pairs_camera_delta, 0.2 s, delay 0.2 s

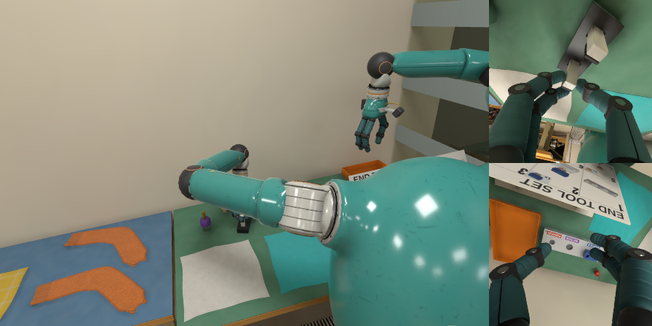R 400 -63 910, 9 88 46, -82 33 -47, 52, tips 0 -35 145, 12 35 147, -12 34 146. L -7 199 1083, 6 99 12, 96 -9 26, 9, tips 0 15 146, 12 -14 147, -12 -8 147. Base. Camera 1535, -10 -88 -46

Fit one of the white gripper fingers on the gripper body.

R: position x=+0 y=+0 z=+0 grip=+1 thumb thumb_x=+0 thumb_y=+0 thumb_z=+0 index index_x=+0 index_y=+0 index_z=+0 middle middle_x=+0 middle_y=-1 middle_z=+0 | L: position x=+0 y=+0 z=+0 grip=-9 thumb thumb_x=+0 thumb_y=-15 thumb_z=-6 index index_x=+0 index_y=+13 index_z=-5 middle middle_x=+0 middle_y=+8 middle_z=-4 | base forward=+0 left=+0 turn_left=+0.0
